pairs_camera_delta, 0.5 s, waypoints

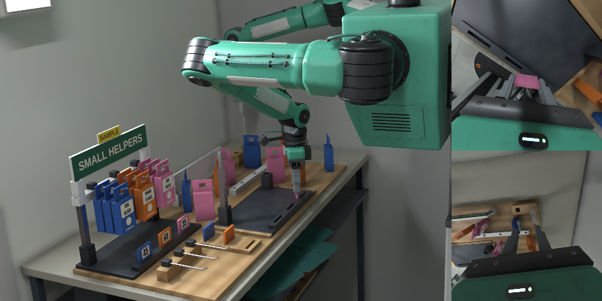R 48 -188 2195, 7 95 29, 41 -29 87, 36. L 203 98 1790, 7 95 30, 2 -30 95, 49. Base. Camera 724, -8 -95 -29

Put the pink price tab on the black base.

R: position x=+5 y=-7 z=+23 rotation rx=+0.3 ry=-0.5 rz=+0.0 | L: position x=+18 y=-9 z=+35 rotation rx=+1.8 ry=+20.3 rz=+6.2 grip=-3 | base forward=+0 left=+0 turn_left=+0.0
